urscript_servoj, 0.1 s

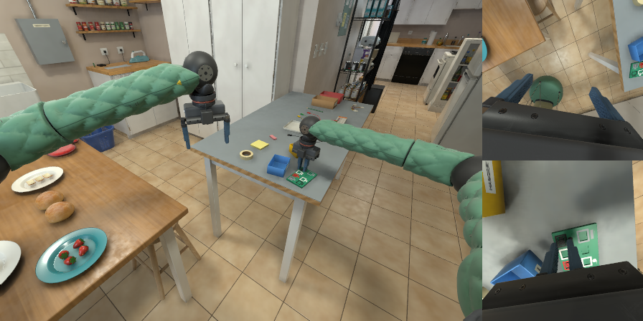R joints 71 63 -76 89 81 -86 89, 809 -539 24, 0 0 -100, -90 -44 1, 18. L joints 90 18 -76 98 -88 104 -99, 722 -102 279, 0 0 -100, 0 -100 0, 110. Torso joints 613. Camera 149 -32 590, 79 -25 -56, -30 -95 0
servoj([1.2307, 1.1062, -1.3249, 1.5543, 1.4120, -1.5062, 1.5488]) # right
rq_move(213) # right
servoj([1.5762, 0.3134, -1.3262, 1.7187, -1.5368, 1.8108, -1.7328]) # left
rq_move(0) # left
set_torso([0.613])

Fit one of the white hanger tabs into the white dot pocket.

servoj([1.2775, 1.1054, -1.3357, 1.5464, 1.4275, -1.5312, 1.5770]) # right
servoj([1.5772, 0.3134, -1.3253, 1.7185, -1.5357, 1.8117, -1.7328]) # left
set_torso([0.611])
